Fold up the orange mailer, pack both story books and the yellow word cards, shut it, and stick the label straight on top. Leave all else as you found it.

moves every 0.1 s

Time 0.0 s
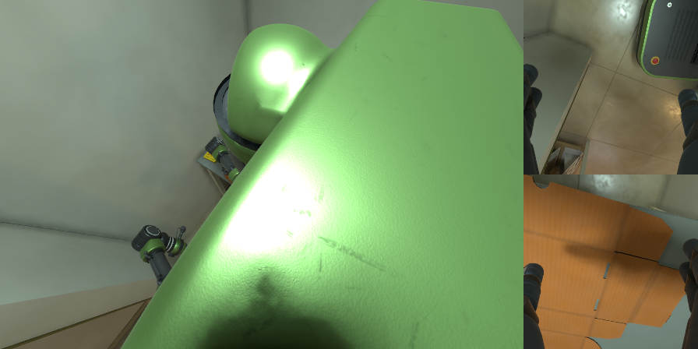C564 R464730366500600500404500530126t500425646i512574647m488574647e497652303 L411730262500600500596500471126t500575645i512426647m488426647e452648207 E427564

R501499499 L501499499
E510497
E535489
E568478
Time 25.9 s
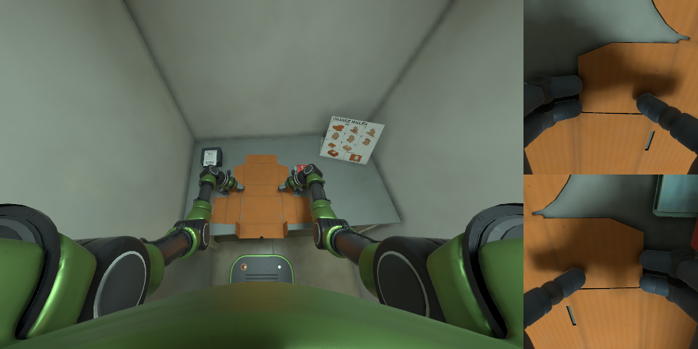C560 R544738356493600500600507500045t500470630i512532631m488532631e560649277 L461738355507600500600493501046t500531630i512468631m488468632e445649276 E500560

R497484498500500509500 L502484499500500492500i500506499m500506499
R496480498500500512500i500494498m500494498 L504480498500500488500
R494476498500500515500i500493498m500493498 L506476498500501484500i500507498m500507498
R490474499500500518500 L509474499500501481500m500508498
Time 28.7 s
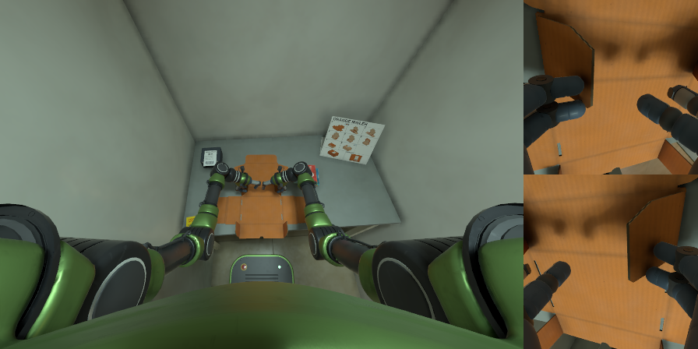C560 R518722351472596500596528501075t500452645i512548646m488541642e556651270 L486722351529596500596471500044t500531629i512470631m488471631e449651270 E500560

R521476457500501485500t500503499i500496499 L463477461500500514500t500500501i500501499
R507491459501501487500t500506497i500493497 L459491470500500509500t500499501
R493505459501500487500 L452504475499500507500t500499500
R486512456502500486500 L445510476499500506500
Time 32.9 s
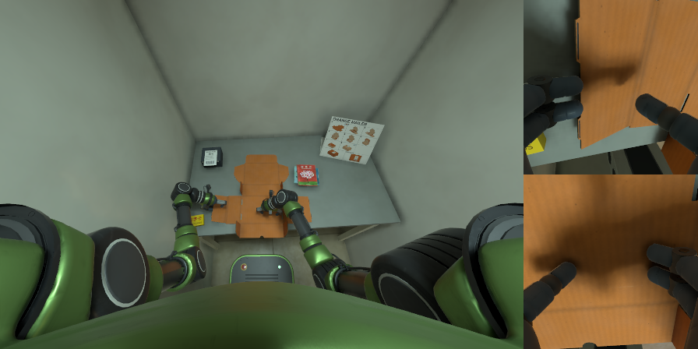C560 R514736325500600503600500500065t500459642i512540643m488542643e558655245 L443730330526597501597474501044t500530629i512469631m488469631e444654255 E500560

Rt500495501 L517478499500501483500i500508498m500508498
L515485500500501488500
L509493500499500494500
L496501500499500502500i500503501m500503501
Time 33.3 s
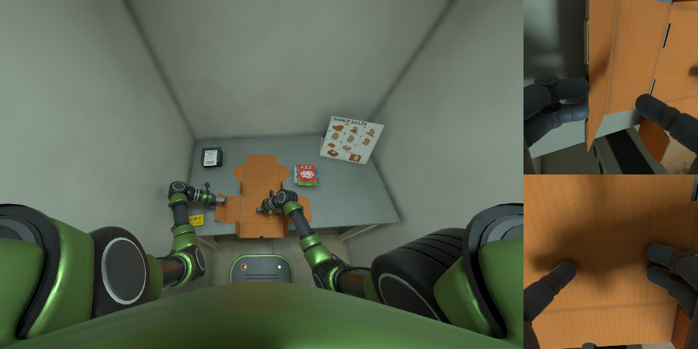C560 R514736325500600503600500500066t500458642i512541642m488541643e558655245 L447723330540592500592460500038t500530629i512475628m488475628e443654255 E500560

L485508500499500508500i500501501m500501501
R501509498t500496500 L478521500500500513500i500497502m500498502
R501508498 L478533500500500515500i500495501m500495501
R500506498 L486537500500500513500i500495501m500495501
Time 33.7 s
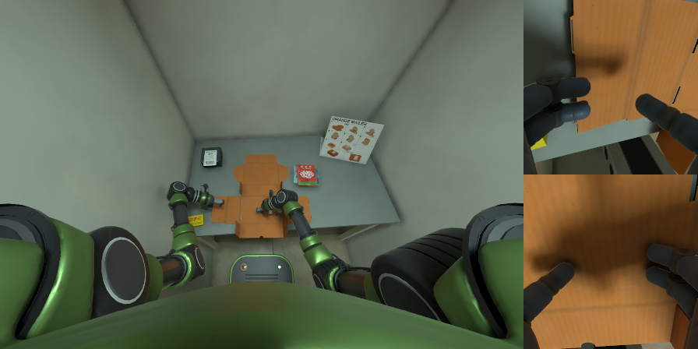C560 R514736324501600503600499500066t500457642i512541642m488540643e558655245 L440730330528596500596472500038t500530629i512474630m488475630e442654256 E500560

R500505498 L494532500500500510500
Rm500498501 L499520500
Rm500498501 L501509499
hold
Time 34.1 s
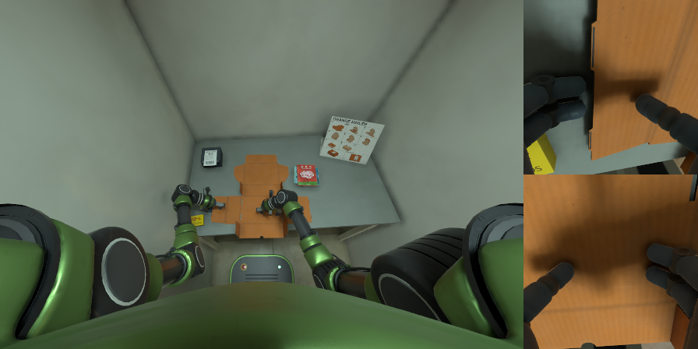C560 R514736324501600503600499500067t500457642i512541642m488540643e558655244 L438738330519598500598481500041t500530629i512471630m488472630e442654257 E500560

Rt500498501
Rm500499501
Rt500499500 L501500500
L507500500500500499500
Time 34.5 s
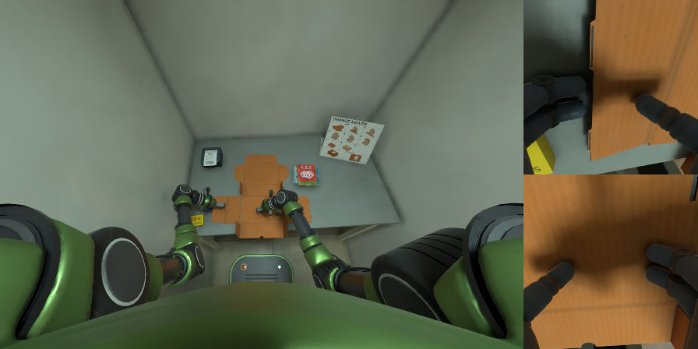C560 R514736324501600503600499500067t500457642i512541642m488541643e558655244 L439738330519598500598481500041t500530629i512471630m488471630e442654257 E500560

L513500500500500498500
L516496499500500496500
L515490499500500495500
Rm500499500 L515478499500500494500
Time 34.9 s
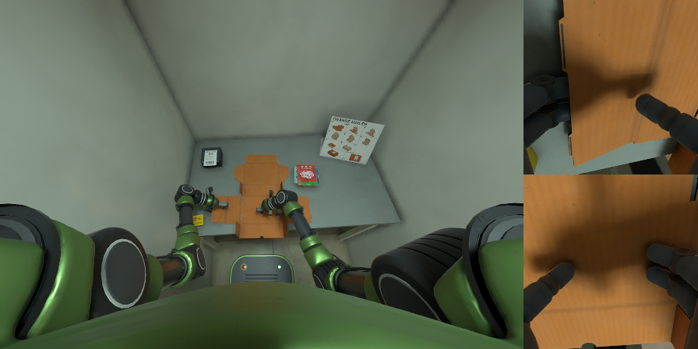C560 R514736324501600503600499500067t500457641i512541642m488541643e558655244 L444736330524597500597476500042t500530629i512471630m488471630e443654256 E500560

Rt500499500 L517466500500500495500
L524455500500500495500
Rt500500501m500499501 L534450500500500496500
R501504498 L546450499500500497500
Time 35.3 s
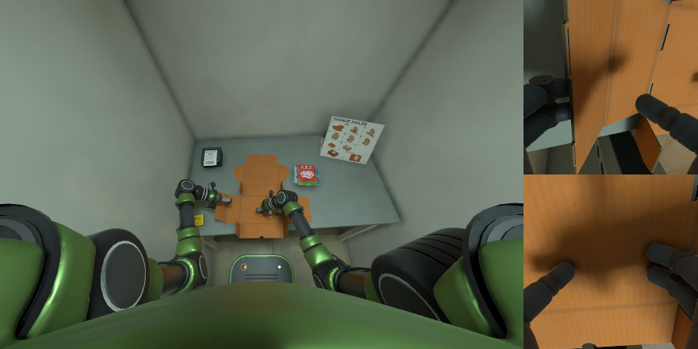C560 R514736324500600503600500500066t500458641i512541642m488541642e558655244 L453721330528596500596472501042t500530629i512470631m488470631e446655250 E500560

L556454499500500497500
L565465500500500496500
Rm500498501 L567477500500500496500
L556489499
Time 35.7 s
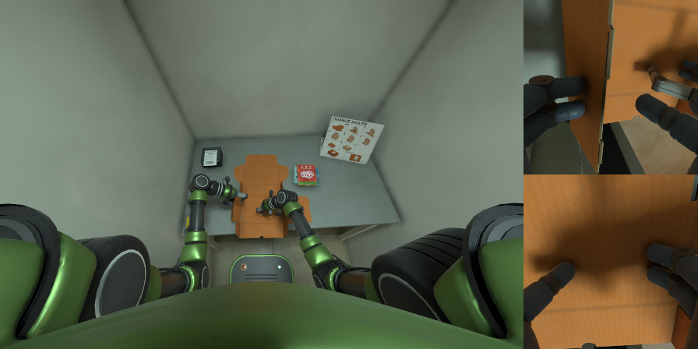C560 R513736324500600503600500500066t500458642i512541642m488541642e558655245 L475709330531595500595469500042t500530629i512470631m488470630e448655245 E500560

L539496499
L517498499i500501500
R501504498 L500496499501500501500
R501499498 L483488499502500505500
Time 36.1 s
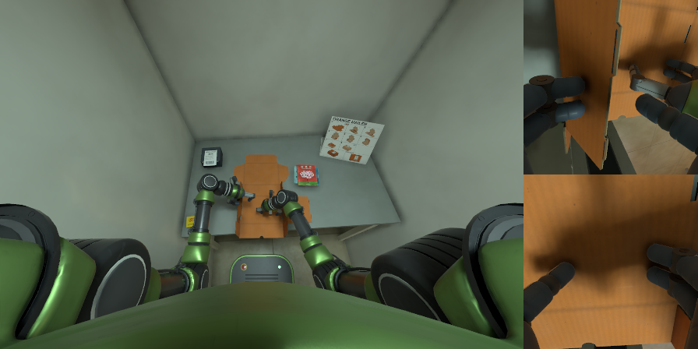C560 R513736324500600503600500500066t500457642i512541642m488541643e558655244 L481708330531595500595469500042t500530629i512471631m488471630e448655244 E500560

R501492498 L472480499504500508500
R504480498t500501500 L473473500503500510500
R507470499m500501500 L480472499502500511500
R507475499 L490480498
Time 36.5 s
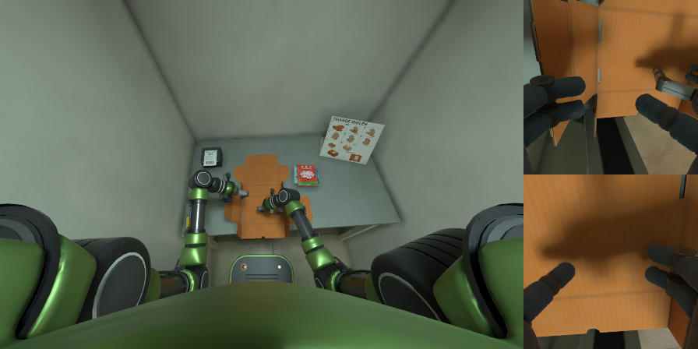C560 R515729323500600504600500500066t500458642i512541642m488540643e559655242 L472699330520598504598480499042t500530629i512471631m488471630e448655242 E500560

Rm500501499 L496490498
L499497499
hold
hold
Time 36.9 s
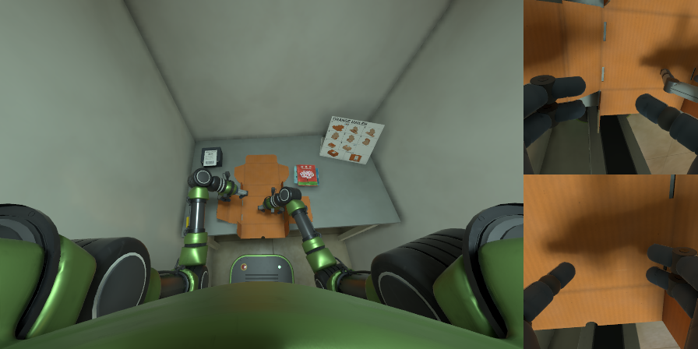C560 R516727323500600503600500500066t500458642i512541642m488541642e559655241 L471697330518598504598482499042t500530629i512471631m488471630e448655242 E500560

hold
hold
R501499498
L501500498
hold
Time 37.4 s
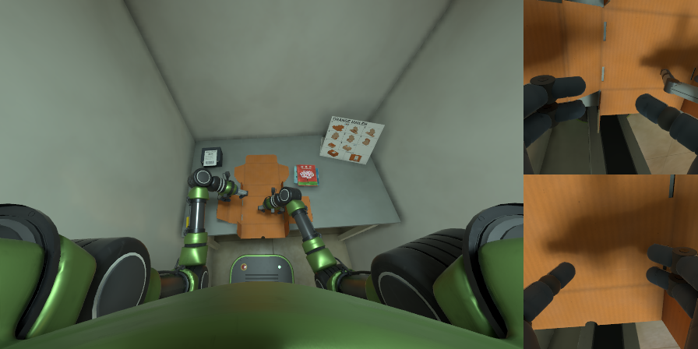C560 R516727323500600503600500500066t500458642i512541642m488541642e559655241 L471697330518598504598482499042t500530629i512471631m488471630e448655242 E500560

L500500498
hold
hold
R512499501500500501500t500508489i500492489m500492489 L508511497500500503500t500509508i500491508m500492508
R526498502t500512487i500488488m500489488 L518524496500499506500t500512512i500488512m500488512
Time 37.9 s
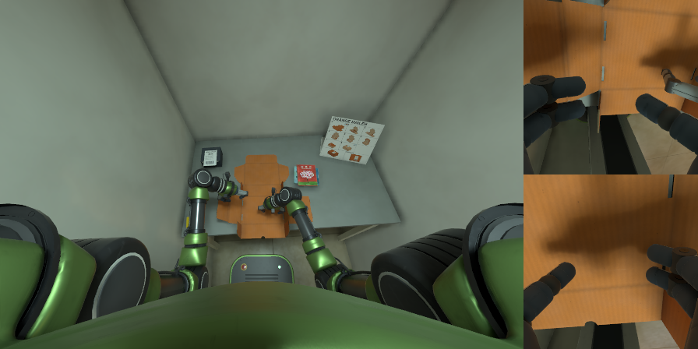C560 R517727323500600503600500500062t500459641i512539641m488539641e559655240 L472698329517598504599483499045t500531631i512470632m488470632e448655241 E500560

R543497505499500502500t500507495i500498499m500499499 L529540493500499509500
R553496506499500502500t500508498i500495499m500495499 L535549492500499510500
R559496508499500502500t500500499i500501499m500501499 L537555490500500510500
R560495508499500502500t500506496i500494495m500493495 L536556489501500509500
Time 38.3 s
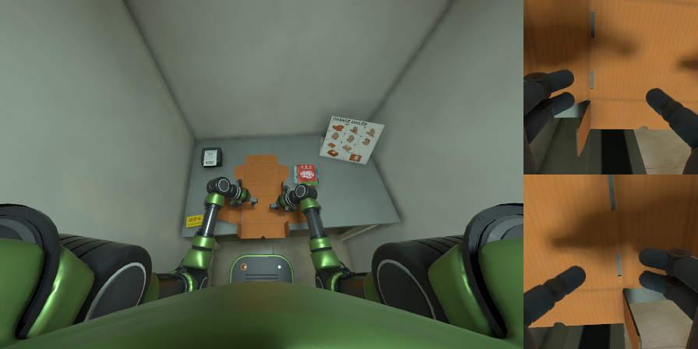C560 R534726326497600502600503500044t500470633i512531635m488531635e558655240 L483715327505600503600495500066t500542641i512459642m488459642e447655240 E500560

R560495508498500502500t500512493i500491495m500490495 L530550489501500506500
R560497508498500502500t500498498i500501497m500500497 L522542489
R556504506t500496500i500501499m500501499 L512533492
R551511505499500501500 L504527495
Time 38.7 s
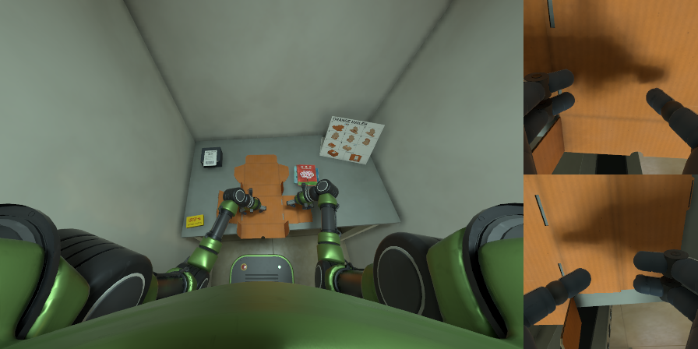C560 R554725329493600501600507500039t500472629i512528631m488528630e558655245 L491731323499600503600501500066t500542641i512459642m488459642e447655242 E500560

R540519502i500501500 L500519498
R529522502 L499513499
R516517500
hold
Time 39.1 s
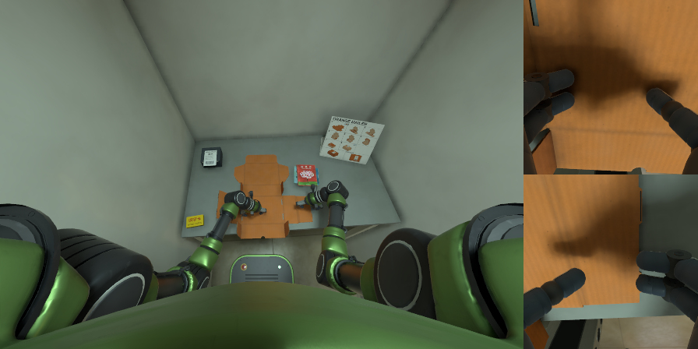C560 R566732329492600500600508500042t500470630i512529631m488529631e560655251 L491736323500600503600500500066t500542641i512459642m488459642e447655243 E500560

L500501499
hold
Lm500500501
Lt500500501
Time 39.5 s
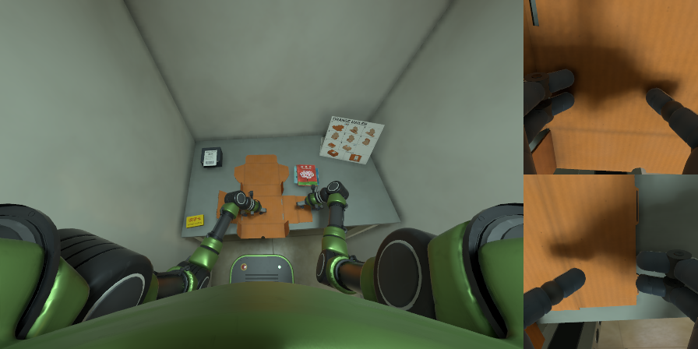C560 R566733329493600500600507500042t500470630i512529631m488529631e560655251 L491736323500600503600500500066t500541642i512459642m488458642e447655243 E500560

hold
R500499500 Lm500501501
Lt500501500m500501501
R499499501
hold
Lt500501500
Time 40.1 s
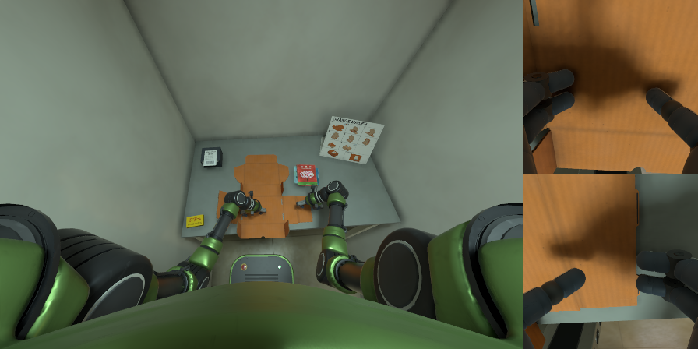C560 R566733330493600500600507500042t500470630i512529631m488529631e560655252 L491736323500600503600500500066t500542642i512459642m488459643e447655243 E500560

hold
Lm500501501
R502505500 L500502499
R505514501500499500500 L500503499
R506519502500498500500 L500505499t500501500
R504518501 L500506499
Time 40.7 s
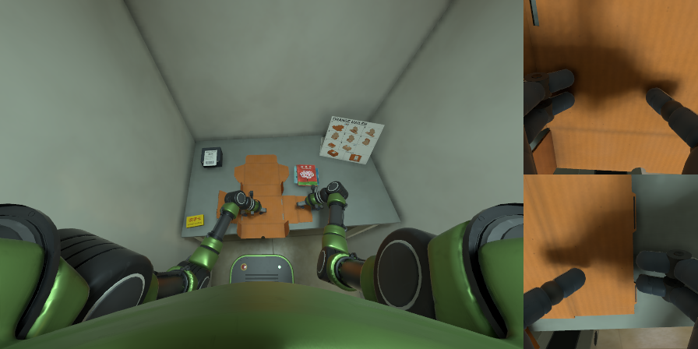C560 R568737331493600500600507501042t500470630i512529631m488529631e562654254 L491736323500600503600500500066t500542641i512459642m488459642e447655243 E500560

R501512500 L500507499
R498506499
R495502499 L499507499
R494501499 L499509499t500502501
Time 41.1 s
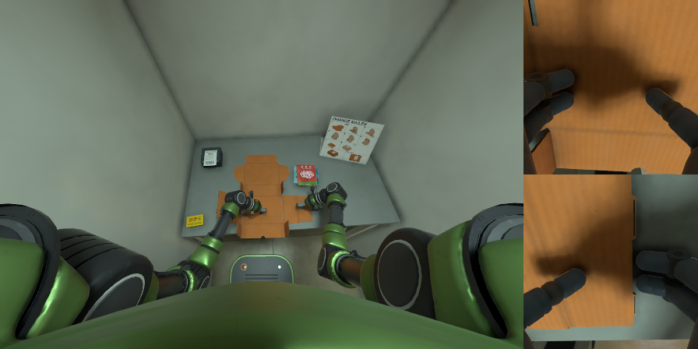C560 R568740331493600500600507502042t500470629i512529631m488529631e562654256 L491736324500600503600500500066t500541641i512459642m488458642e447655244 E500560

R493501499 L499510499m500502502
R494501499
R495501500 Lt500503501m500503502
R496501500
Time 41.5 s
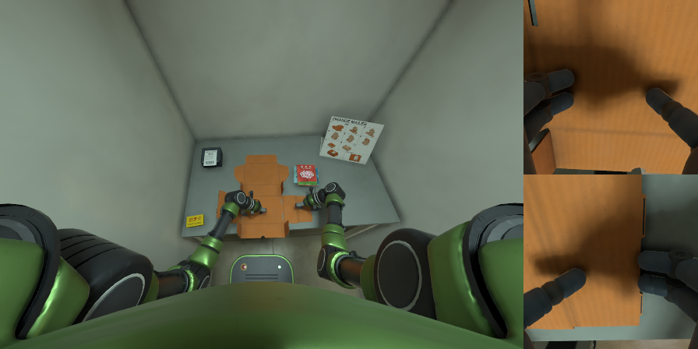C560 R566740331493600500600507502043t500470629i512531631m488531631e561654256 L491736324500600503600500500066t500541641i512459642m488458642e447655245 E500560

Ri500498500
R497500499
R497499499i500497500m500497500
R497497500i500496499m500496499
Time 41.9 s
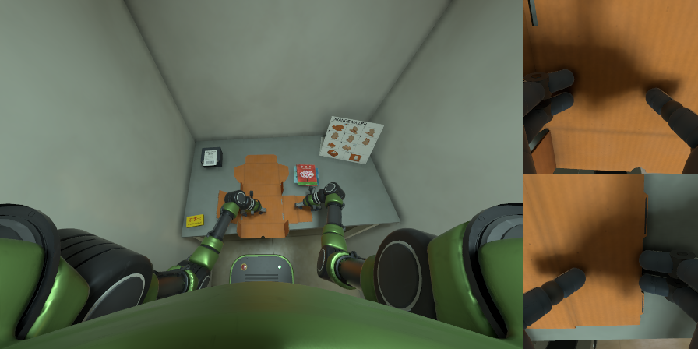C560 R566739331493600500600507502045t500470630i512531631m488531631e561654255 L491736324500600503600500500066t500541641i512459642m488458642e447655245 E500560

R497495500 Lm500504503
R498493500500500502500i500495499m500495499 Lt500504502
R498491500500500504500
R497490500500500506500i500494499m500494499
